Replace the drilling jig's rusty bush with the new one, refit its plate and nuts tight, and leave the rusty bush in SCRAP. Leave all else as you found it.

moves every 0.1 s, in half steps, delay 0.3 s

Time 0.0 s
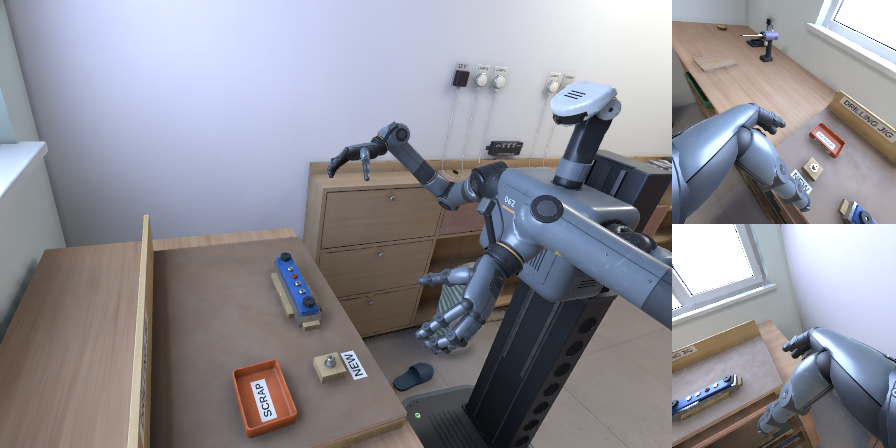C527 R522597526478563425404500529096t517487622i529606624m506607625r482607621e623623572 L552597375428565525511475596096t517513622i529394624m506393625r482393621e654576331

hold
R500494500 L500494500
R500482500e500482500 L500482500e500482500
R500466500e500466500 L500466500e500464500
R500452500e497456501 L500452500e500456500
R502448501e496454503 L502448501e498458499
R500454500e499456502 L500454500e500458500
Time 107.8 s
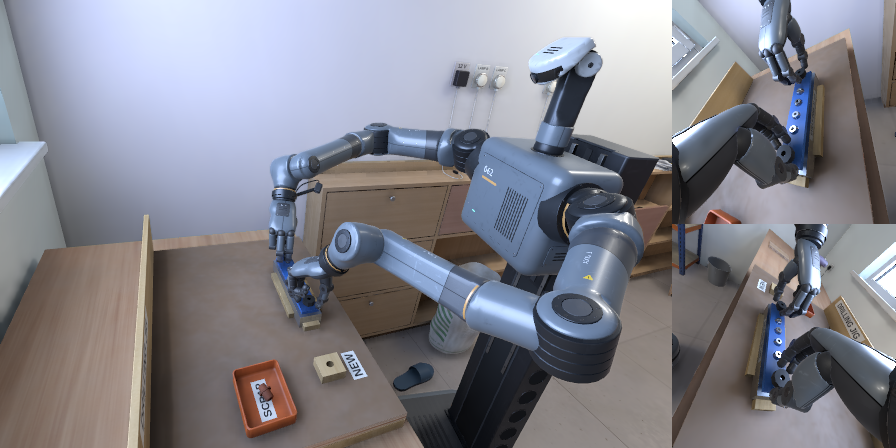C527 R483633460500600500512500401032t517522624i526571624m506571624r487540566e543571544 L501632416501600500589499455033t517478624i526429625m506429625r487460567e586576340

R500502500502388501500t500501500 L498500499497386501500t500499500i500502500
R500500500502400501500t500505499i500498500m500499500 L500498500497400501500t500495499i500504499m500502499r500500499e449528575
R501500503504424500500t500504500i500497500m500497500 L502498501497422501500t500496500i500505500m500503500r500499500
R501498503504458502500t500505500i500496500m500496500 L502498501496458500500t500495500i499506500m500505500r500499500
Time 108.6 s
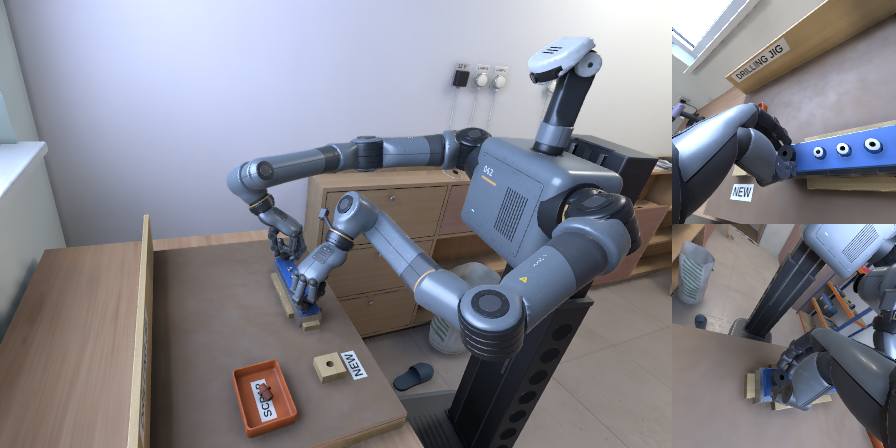C527 R483633460500600499599500486026t517526624i525568624m506568624r487540566e531573505 L501632416501600500566500575024t517474624i525434625m506432624r487459567e573591361

R500500500500512500500t501506499r500500497 L500500500500512500500t501489498i499507498m500502499r500500497
R500500500500542500500m500499500e502500538 L500498500502540501500
R502498501500572500500r500500497 L502498501502570501500t501492499r500500497
R502498501500596500500i500498500m500499500r500500497 L502498501502596501500t501491498m500502499r500500497e546466427
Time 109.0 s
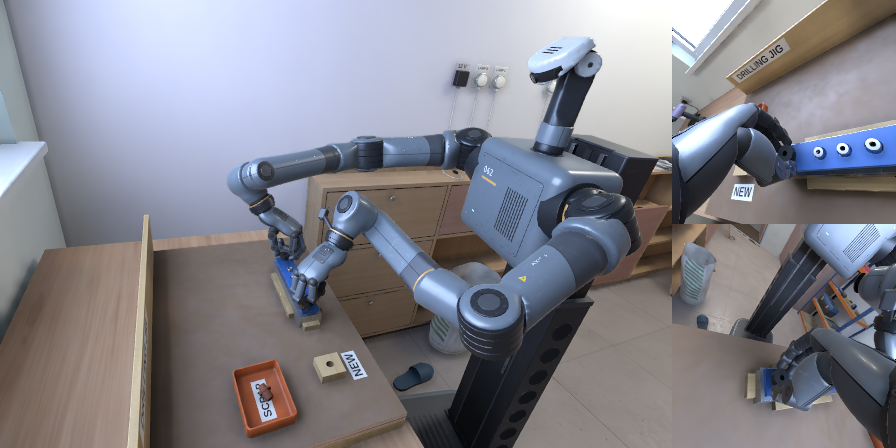C527 R483633460500600500599500485023t517527623i525567624m506567624r487541565e531573505 L501632416501600500568500574022t517473623i525435625m506434624r487459566e572591361

R502498501499610497500t501505499e529504620 L502500501502612501500m500503499
R502498501498616499500t501507499i500497500r500500497 L502500501502618501500r500500497
R501498498498614499500t501508498i500496499m500498499 L502500501503614499500
R501498498498602499500t501509498r500501497e544478590 L500500500503602499500e516446472
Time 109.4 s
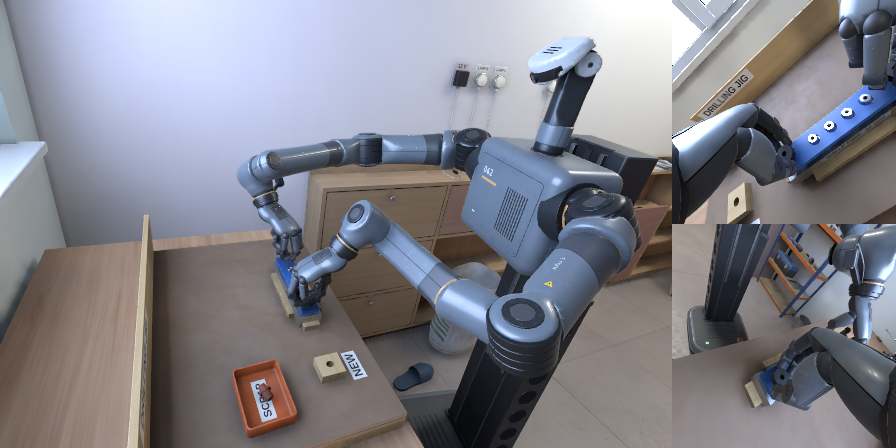C527 R483633460499600501574501432022t517528623i525567624m506566624r487541562e533574519 L501632416501600500597499524021t517472623i525435625m506435624r487459562e579587351

R501500498497590501500i500495499m500497499 L500500500504590502500r500499497
R501500498499586502500t502509498r500501498 L499500497502584501500
R501500498498582499500t502510498r500501499 L498500499502582501500
R501500498498578499500i500495499r500501499e521508526 L498502499501578498500
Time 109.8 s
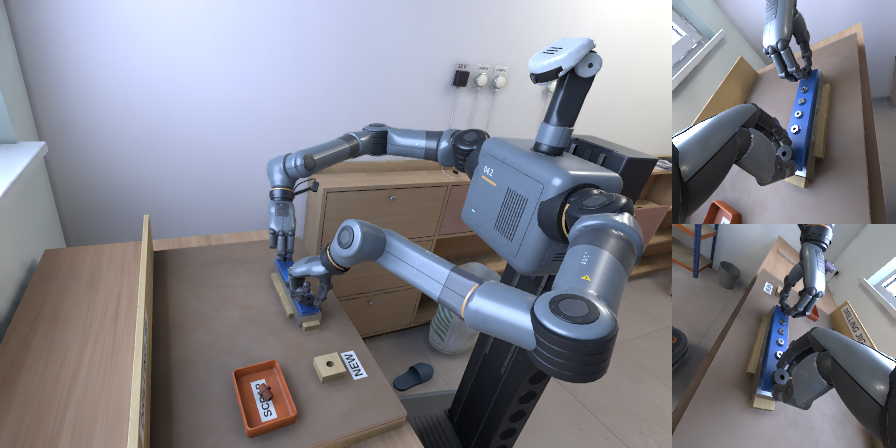C527 R483633460500600501502501400021t516528623i525566624m506565623r487541559e541571542 L501632416501600499585498447021t516472623i525436625m506435624r487459559e586577340

R501502498498580499500e524558518 L498502499501582498500r500499499
R499502497498588499500e522590504 L500502500501590498500e451510547
R498502499500598500500 L500502500501598498500
R498502499500608500500 L498502499501606498500
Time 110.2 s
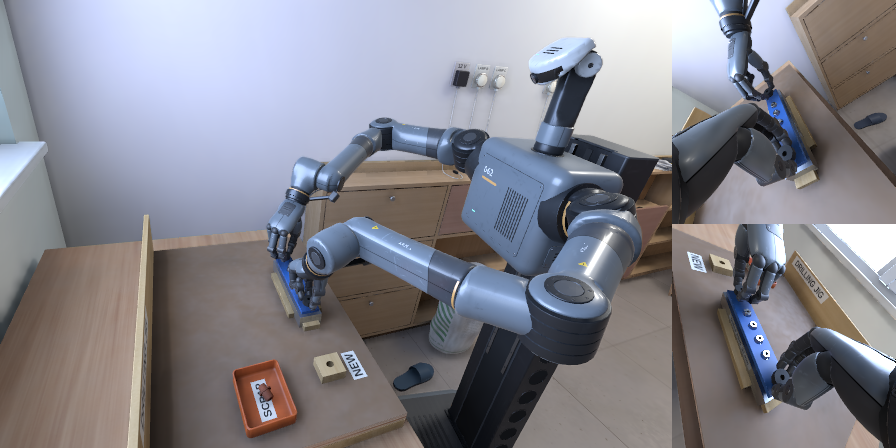C527 R483633460500600501444501417021t516529623i525566624m506565624r486542557e547568551 L501632415501600499539499408021t517473623i525436625m506436624r487458557e582571342

R496502498500610500500 L498502499501610498500
R498502499502602501500 L499502502501602498500e442494599
R497502501502582501500 L499502502501580498500
R497502501503546499500 L499500502498546499500
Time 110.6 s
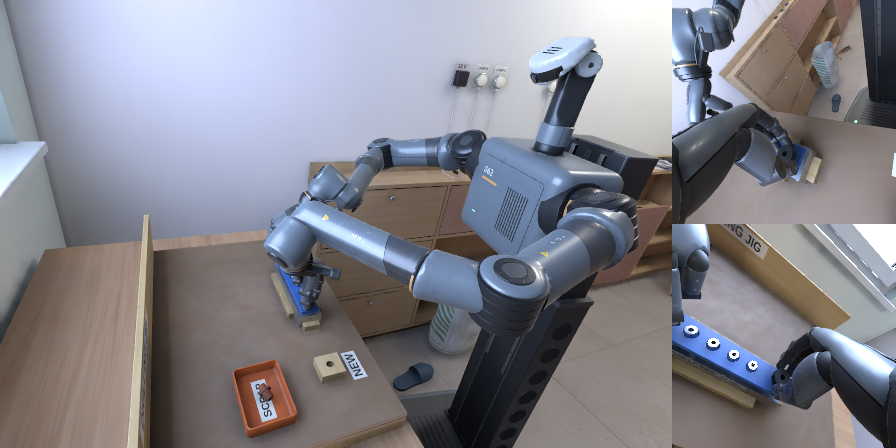C527 R483633459501600500405501467021t516529623i525566624m506565624r486543557e549584549 L501632416500600500475500403021t517473623i525436625m506436624r486457556e570574355

R497502501503516499500
Lt499491497
hold
R497502501t502507498i500496499 Lt499493498i500504499m500501499
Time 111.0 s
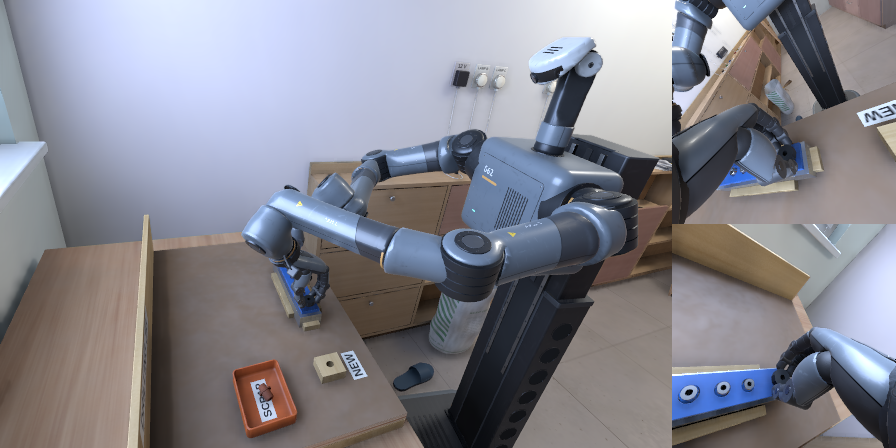C527 R483633459500600499403500524021t516528623i525566624m506565624r486543557e545591537 L501631416500600501426501433021t518472623i525435625m506436624r486457556e561573371

Rt501502500i500499500m500499500 Lt500498500i500501500m500501500
Rt500499500i500501500m500501500 Lt500501500i500499500m500499500
Rt500499500i500502500m500502500 Lt500502500i500499500m500499500
R499502502501492498500t500499500i500502500m500503500 L500502500498492499500t500502500i500498500m500498500
R499502502501462498500t500498500i500503500m500503500 L500502500498462499500t500502500i500498500m500497500
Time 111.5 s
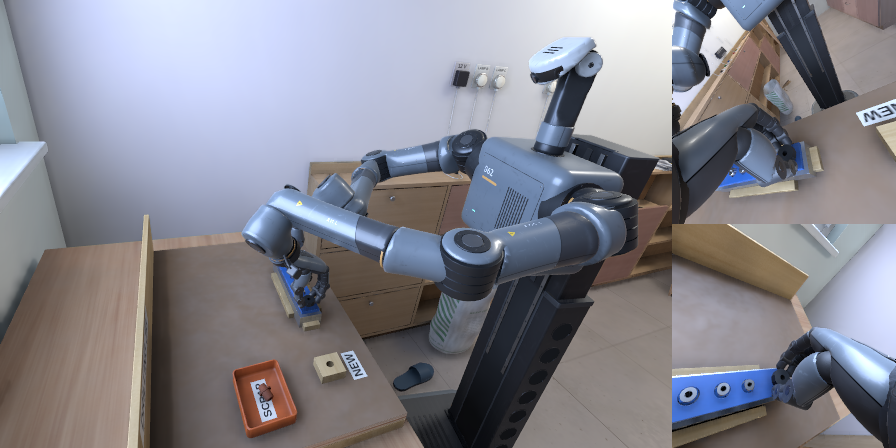C527 R483633459499600500403499526022t516527624i525566625m506565624r486543557e545591537 L501631416500600500425500434022t518473623i525435625m506435624r486457556e561573372

R499500502500430500500t500497500i500503500m500503500 L501502498498430499500t500503500i500496500m500496500e536502429
R499498502500406500500t500497500m500501500 L504500497500406500500
R502498501500392500500t500498499 L504498497500394500500i500497499r500501504
R502498501499392502500t501498500i500501500m500501500r500499503e512438544 L503498499500394500500i500498500m500498501r500501505
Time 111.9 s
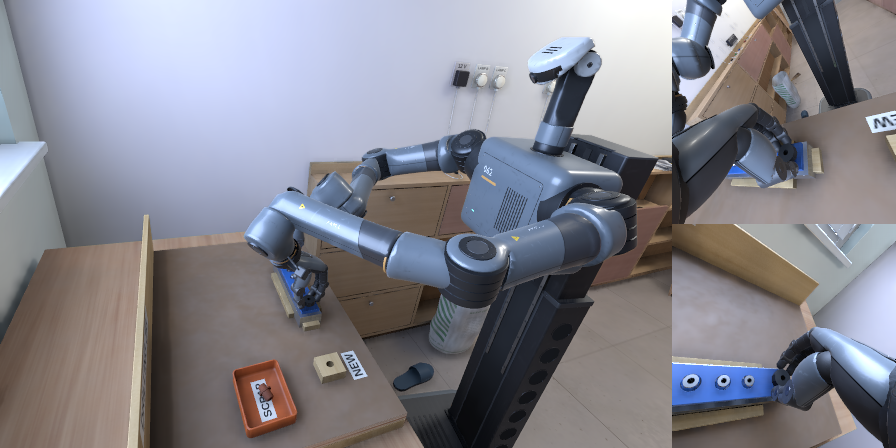C527 R483634459500600500400500506027t516525624i526569625m506568624r486543557e545590539 L500632416500600499440500420027t518475623i525432625m506433624r486457556e562574369

R500500500499400502500t501499500r500499505e495414524 L503500499500400500500t499500501i500499500r500501505
R498500504500408500500m500502501r500499505e483412503 L503500499500408500500t499500500r500501505
R496498505498416499500r500499506 L502500501500414500500r500501505
R497498501498420499500r500499505 L502500501499418502500r500501504e533502473
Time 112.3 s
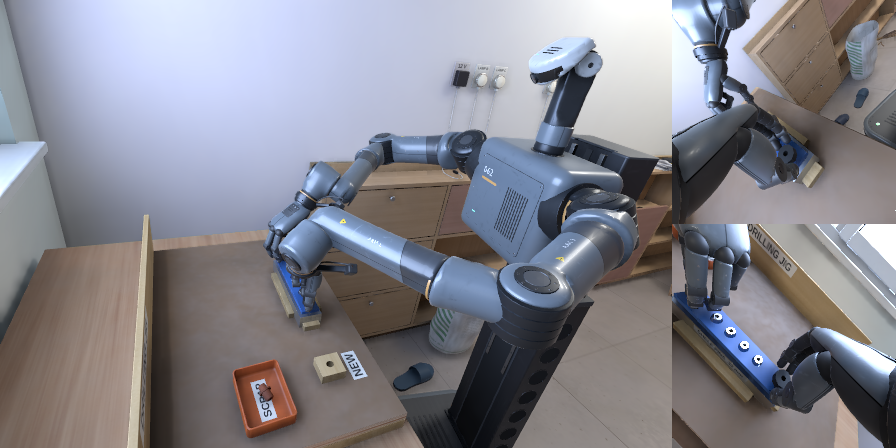C527 R483634459500600501425501434032t516522623i526571625m506570624r487542558e550580551 L501632416501600499512499401032t518478623i526428625m506430624r487458560e575573349

R500498500500416500500r500499504 L503500504499416502500e531556486
R500496500500410500500 L501500503500410500500r500500501e522576500
R501498498498402499500 L498500499499404502500r500500501
R501500498500394500500 L498500499497394501500
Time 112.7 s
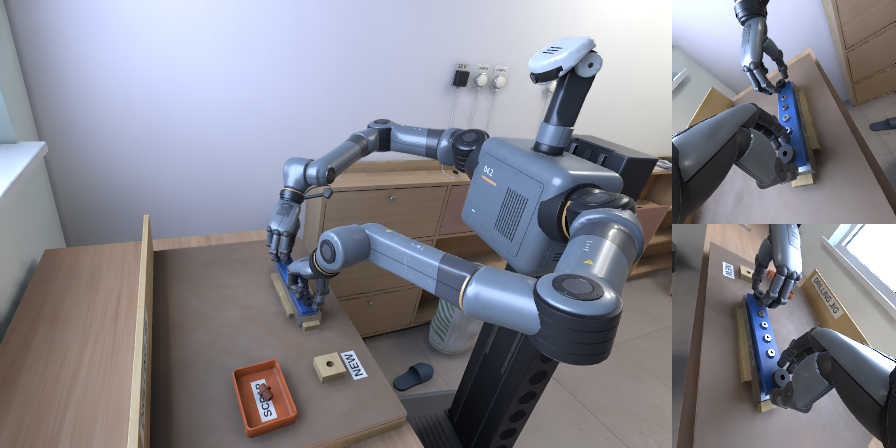C527 R483634460500600501479501402033t516522624i526571625m506571625r487540565e546569549 L501632415501600499570499429032t517477623i526428625m506429625r487460566e584569341

R500502500500386500500 L500500500497384501500
R500500500503382499500e457490373 L498498499497382501500e451544565
R500502500503388499500t500502500m500499500 L499500497497388501500i500501500
R500498500502404501500t501506499i500498499m500497499r500500499 L501498498496402500500t500496499i500503499m500502499r500500499e451528574
